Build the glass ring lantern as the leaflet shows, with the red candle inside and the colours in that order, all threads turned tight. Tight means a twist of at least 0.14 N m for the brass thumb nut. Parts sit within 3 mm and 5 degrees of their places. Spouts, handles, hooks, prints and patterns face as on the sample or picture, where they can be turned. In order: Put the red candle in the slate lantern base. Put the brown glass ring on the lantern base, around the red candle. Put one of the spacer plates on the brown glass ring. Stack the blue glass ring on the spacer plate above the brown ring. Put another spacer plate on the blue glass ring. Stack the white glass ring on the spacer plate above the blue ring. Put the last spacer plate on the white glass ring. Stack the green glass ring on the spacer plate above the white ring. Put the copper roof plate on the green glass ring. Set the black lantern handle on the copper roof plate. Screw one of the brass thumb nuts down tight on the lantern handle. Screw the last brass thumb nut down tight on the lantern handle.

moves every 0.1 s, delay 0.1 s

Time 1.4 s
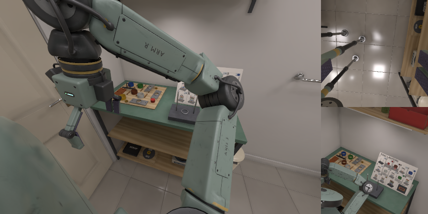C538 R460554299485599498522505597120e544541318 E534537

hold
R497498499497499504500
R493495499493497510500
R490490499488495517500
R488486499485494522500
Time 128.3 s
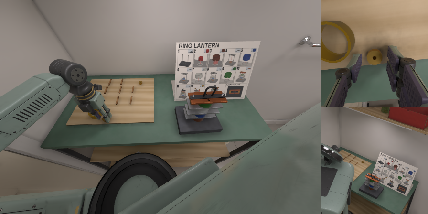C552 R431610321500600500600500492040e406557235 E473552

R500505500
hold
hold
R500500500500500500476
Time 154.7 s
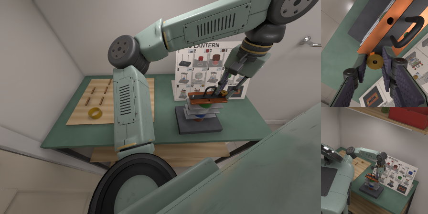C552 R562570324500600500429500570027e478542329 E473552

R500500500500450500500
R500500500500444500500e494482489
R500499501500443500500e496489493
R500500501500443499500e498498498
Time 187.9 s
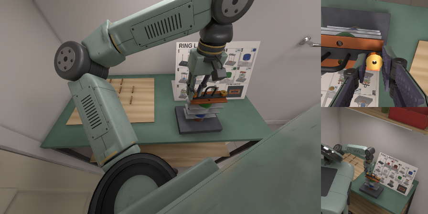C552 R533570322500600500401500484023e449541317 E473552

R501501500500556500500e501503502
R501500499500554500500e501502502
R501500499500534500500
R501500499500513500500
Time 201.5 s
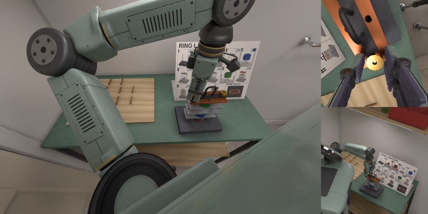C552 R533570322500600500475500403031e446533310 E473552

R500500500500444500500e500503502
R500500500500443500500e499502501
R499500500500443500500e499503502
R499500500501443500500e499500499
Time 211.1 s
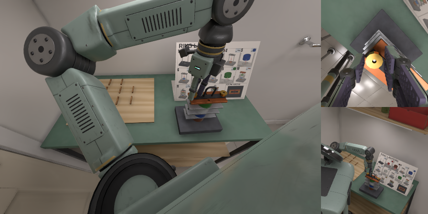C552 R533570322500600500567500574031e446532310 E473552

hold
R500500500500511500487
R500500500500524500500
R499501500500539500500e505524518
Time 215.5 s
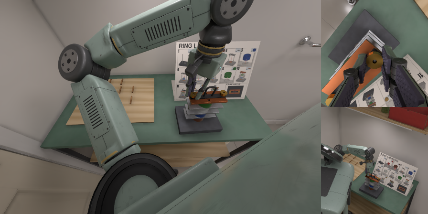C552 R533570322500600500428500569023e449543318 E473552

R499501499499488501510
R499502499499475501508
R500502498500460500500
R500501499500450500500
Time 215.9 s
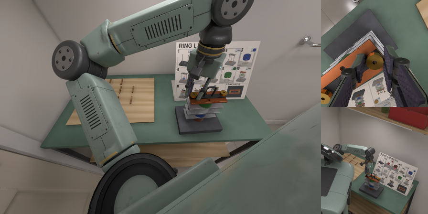C552 R532571322500600499413500550031e448540316 E473552

R500500500500445500500e495480484
R500500501500444500500e498494495
R499500501500443500500e498501499
R500500500500443500500e497498497
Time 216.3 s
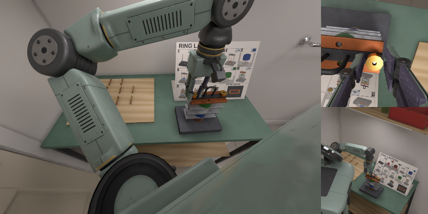C552 R532571322500600499404500471031e446533311 E473552

R500500500500445500500e498500499
R500500500500444500500e498501500
R500501500501444500500e498502500
R500500500501443500500e498499498
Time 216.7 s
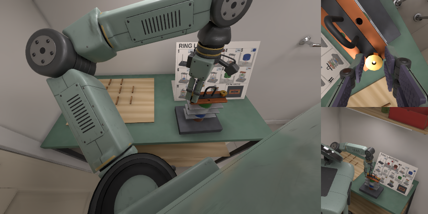C552 R532571322500600499456499410031e446533310 E473552

R500500500500444499500e499502501
R499500500500443499500e499500499
R499500500500444500500e500501500
R500500500500448500500e501501501
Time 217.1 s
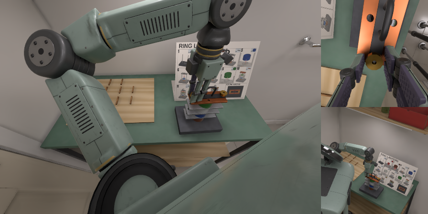C552 R532571322501600500536500407031e445533310 E473552

R500500500500467500500
R500500500500487500500e500500500
hold
R500500500500500500500
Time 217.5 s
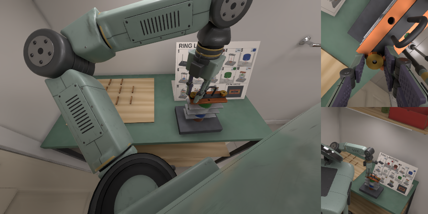C552 R532571322501600500570500428031e445533310 E473552

R500500500500502500487
R500500500500511500500
R500500500500524500500
R501500501500539500500
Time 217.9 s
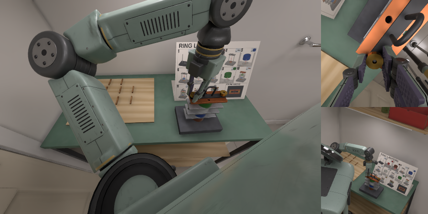C552 R532571322501600501565500424025e445534311 E473552

R501500501500550500500e507520516
R501500500500556500500e506513511
R499500499500479500492e497493494
hold
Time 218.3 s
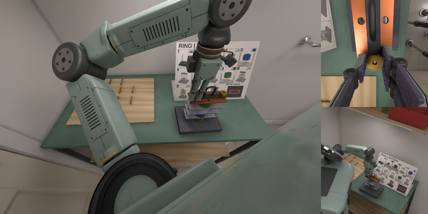C552 R532571322501600500501500400024e447541316 E473552

hold
R499500499500492500504
hold
R499500499500500501490
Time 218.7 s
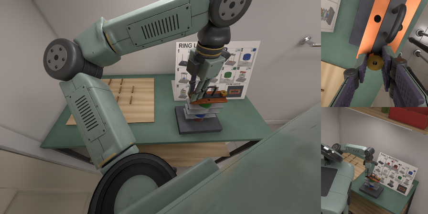C552 R532571322501600501542500409023e446538314 E473552

hold
R499500499500502500500
R499499499500505500500
R499499499500508500500
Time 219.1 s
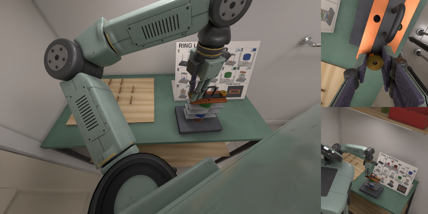C552 R532571322501600501539500408023e446539314 E473552

R499498499499509500500
R499498499499509501500
R499498499500509501500
R499498499500507500500
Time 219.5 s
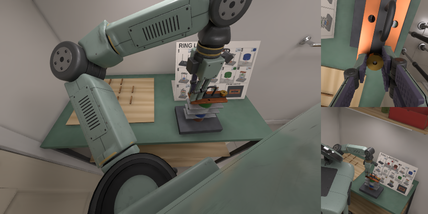C552 R532571322501600500528500404023e447541316 E473552

R499498499500504500500
hold
hold
R498498499500505500500
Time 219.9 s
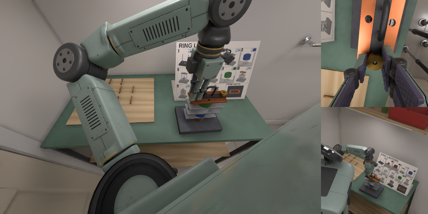C552 R532571322501600500522500402023e447542317 E473552

R498497499500509500500e500498499
hold
R499497499500502501500
hold
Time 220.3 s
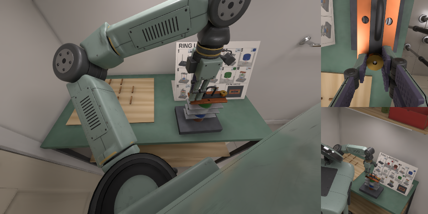C552 R532571322502600500514500401023e447542317 E473552

hold
R498496499500505500500
R498496499500509500500
R498495499500507500500
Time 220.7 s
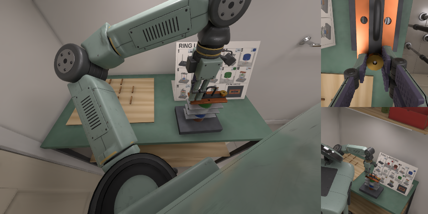C552 R532571322501600500511500401023e447542317 E473552

hold
hold
R499495499500505501500e499490494
R499495499500509501500e498485491
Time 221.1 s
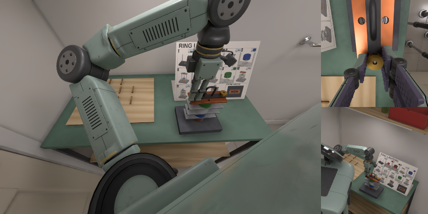C552 R532571322502600500504500400023e447543317 E473552

R498495499500507500500e498489493
R498495499500503500500
hold
hold
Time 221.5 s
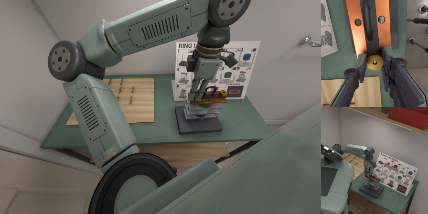C552 R532571322502600500496500400023e446540315 E473552

R498495500500505501500
R498494500500509501500
hold
R498495500500503500500
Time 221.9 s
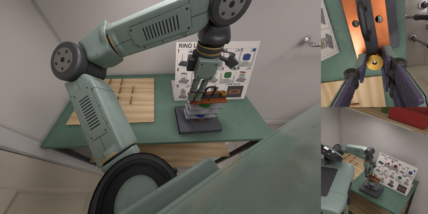C552 R532570322501600500488500401023e447541316 E473552

hold
hold
R500500500500500500500
hold
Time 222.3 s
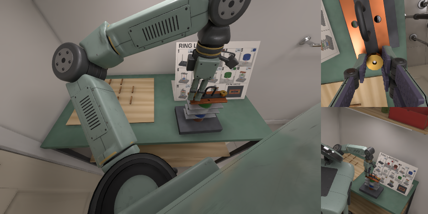C552 R532570322502600500487500401023e447541316 E473552

hold
hold
R499500500500500500510
hold
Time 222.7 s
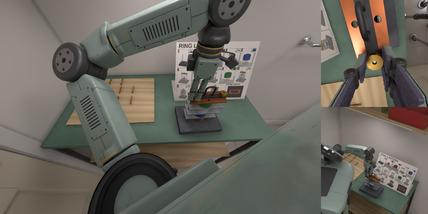C552 R533571322502600500487500401023e447542317 E473552

hold
hold
R500499500
R500489500
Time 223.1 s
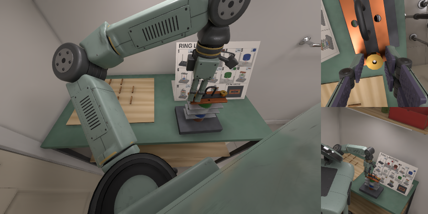C552 R532571322502600500487500401033e447542316 E473552

R499478499
R497467491502500500500
R494462482503500500500
R489469468505500499500
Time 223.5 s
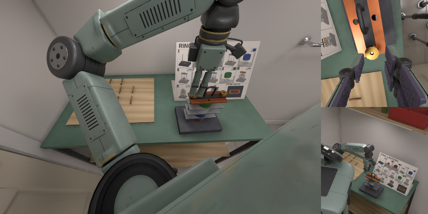C552 R531560320502600501487502401033e448537315 E473552

R484482457507499498500
R476492453508499498500
R469495456507500498500
R466497465506500498500
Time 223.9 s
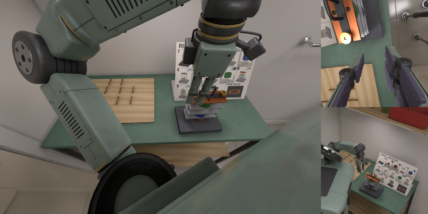C552 R523553302505599512488513402033e442532306 E473552

R467498475505500498500e468506470
R475498484503500499500e475503472
R485499491502500500500
R494500497
